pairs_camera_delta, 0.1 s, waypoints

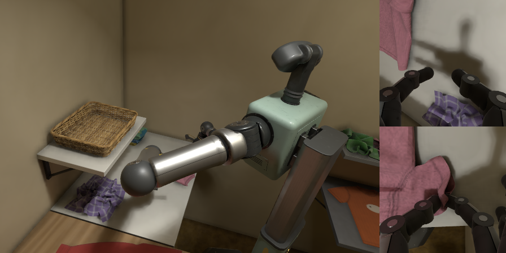R 18 186 1593, -35 76 55, 20 -51 84, 0, tips 0 -10 144, 23 78 145, 0 6 148, -23 78 145. L -162 264 1242, -14 51 85, -6 85 -53, 22, tips 0 21 145, 23 -103 129, 0 -19 147, -23 -103 129. Base. Camera 1833, 13 -84 -53

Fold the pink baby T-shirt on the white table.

R: position x=-1 y=-8 z=-12 rotation rx=+0.1 ry=+0.0 rz=+0.5 grip=+1 thumb thumb_x=+0 thumb_y=+26 thumb_z=-16 index index_x=+0 index_y=+0 index_z=+0 middle middle_x=+0 middle_y=-43 middle_z=-34 ring ring_x=+0 ring_y=+1 ring_z=+0 | L: position x=+0 y=+0 z=+0 rotation rx=-0.4 ry=-0.2 rz=-0.5 grip=+1 thumb thumb_x=+0 thumb_y=+0 thumb_z=+0 index index_x=+0 index_y=+1 index_z=+1 middle middle_x=+0 middle_y=+0 middle_z=+0 ring ring_x=+0 ring_y=-1 ring_z=+0 | base forward=+0 left=+0 turn_left=+0.0
